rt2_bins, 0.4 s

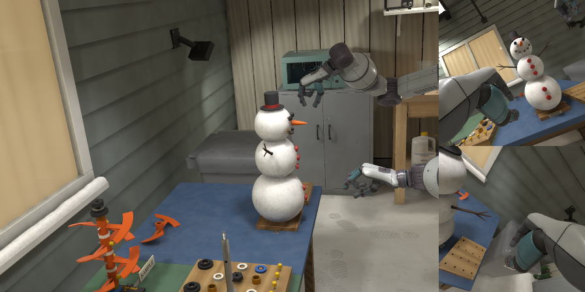R 741 -174 410, 11 -18 -98, 99 -10 13, 12, tips 21 35 153, 23 82 154, 9 54 92. L 547 257 190, 68 -13 -72, -73 -5 -68, 12, tips 22 -35 153, 23 -81 155, 9 -54 93. Base. Camera 484 1828 914, 31 -90 -32, -95 -30 -10

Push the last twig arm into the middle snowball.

0 119 114 128 128 128 128 228 128 128 128 128 128 128 128 128 128 128 128 128 128 128 128 230 128 128 128 128 128 128 128 128 128 128 128 128
